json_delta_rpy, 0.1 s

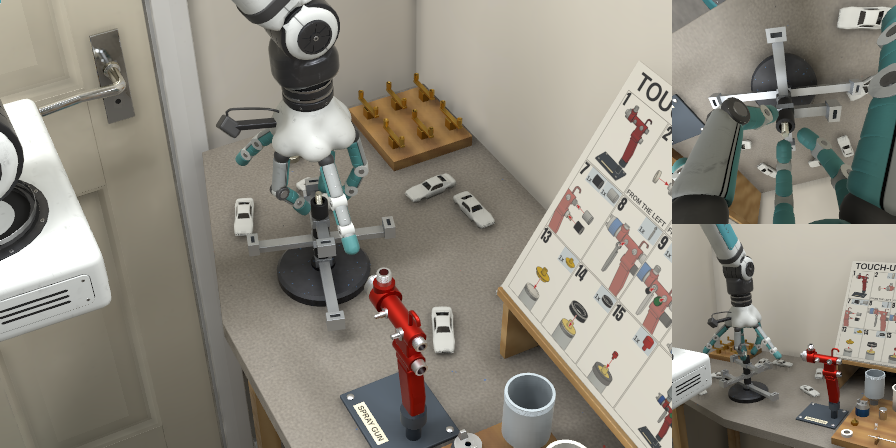R 454 12 137, 3 0 -100, 97 24 3, 31, tips 0 -24 147, 112 -36 130, 14 19 147, -14 19 147, -111 -36 131. Base. Camera 68 -989 1030, 28 70 -66, 91 -41 -4

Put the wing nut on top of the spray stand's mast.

{"arm": {"position": {"x": 1.0, "y": 3.4, "z": 13.0}}}
